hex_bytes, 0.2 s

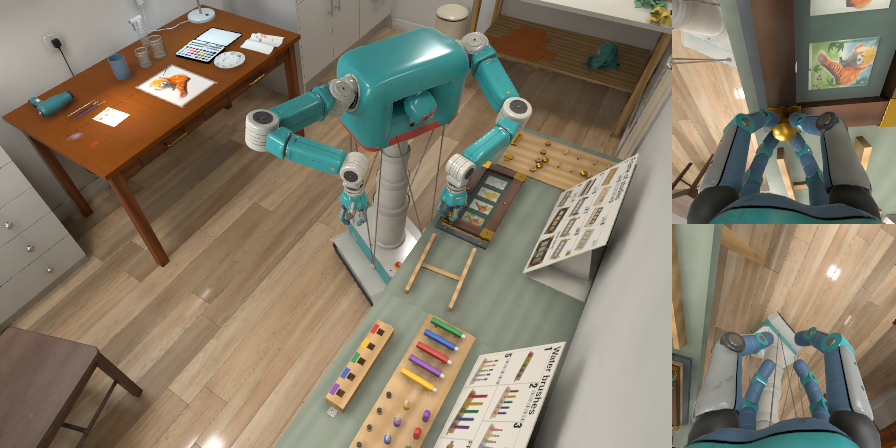R 14 1085 933, -1 100 0, -57 0 82, 36, tips 0 -24 123, 25 0 123, 0 25 123, -25 0 123. L 344 1189 1029, 0 100 -1, 99 0 11, 19, tips 0 16 122, 16 0 123, 0 -16 123, -17 0 123. Base. Camera 1246, -3 77 64, 100 4 0

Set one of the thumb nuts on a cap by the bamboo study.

800800800800800800B6F800800800800800800800800800800800800801801826800800800F7F800800800800800800800800800800800800800800800
